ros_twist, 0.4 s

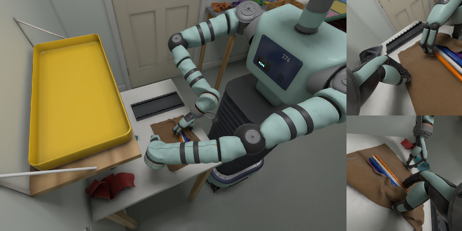R 444 -19 14, 6 0 -100, 100 0 6, 55, tips 13 6 104, 18 73 106, 4 73 105. L 567 8 14, -26 -3 -97, -9 100 0, 0, tips 12 -37 104, 18 -44 105, 3 -39 104. Base. Camera 676 337 709, -26 -53 -80, -91 40 3

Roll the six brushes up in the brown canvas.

right_twist: {linear: {x: 0.000, y: 0.000, z: 0.000}, angular: {x: 0.00, y: 0.00, z: 0.00}}
right_gripper: {position: 0.056}
right_thumb: {thumb_x: 0.000, thumb_y: 0.000, thumb_z: 0.000}
right_index: {index_x: 0.002, index_y: -0.002, index_z: -0.003}
right_middle: {middle_x: 0.000, middle_y: 0.000, middle_z: 0.000}
left_twist: {linear: {x: 0.000, y: 0.000, z: 0.000}, angular: {x: 0.00, y: 0.00, z: 0.00}}
left_gripper: {position: 0.000}
left_thumb: {thumb_x: 0.000, thumb_y: 0.000, thumb_z: 0.000}
left_index: {index_x: 0.000, index_y: 0.000, index_z: 0.000}
left_middle: {middle_x: 0.000, middle_y: 0.000, middle_z: 0.000}
cmd_vel: {linear: {x: 0.000, y: 0.000}, angular: {z: 0.000}}
